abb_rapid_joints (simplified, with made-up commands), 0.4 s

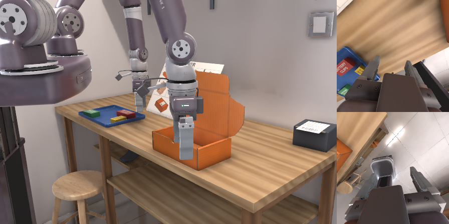R joints 9 21 45 96 1 18 -9, 389 -241 163, -1 0 -100, -1 -100 0, 94. L joints 37 29 48 97 7 7 -54, 303 365 107, 0 -2 -100, -18 -98 2, 72. Torso joints 851. Base. Camera 292 -905 428, 10 96 -26, 99 -11 -3
T_ROB_R: MoveAbsJ [9.2,21.3,45.0,95.9,0.6,18.2,-9.4], v10, fine, tool0;
T_ROB_R: g_MoveTo 93.8;
T_ROB_L: MoveAbsJ [36.7,28.6,47.8,97.5,6.8,6.8,-54.0], v10, fine, tool0;
T_ROB_L: g_MoveTo 72.0;
Set_torso [850.6];
Set_base [0.0,0.0,0.0];

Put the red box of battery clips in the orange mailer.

T_ROB_R: MoveAbsJ [9.1,21.3,45.0,95.8,0.4,18.2,-9.1], v10, fine, tool0;
T_ROB_R: g_MoveTo 94.0;
T_ROB_L: MoveAbsJ [54.4,35.6,42.4,88.2,0.7,14.1,-86.8], v300, fine, tool0;
Set_base [0.1,0.2,0.0];
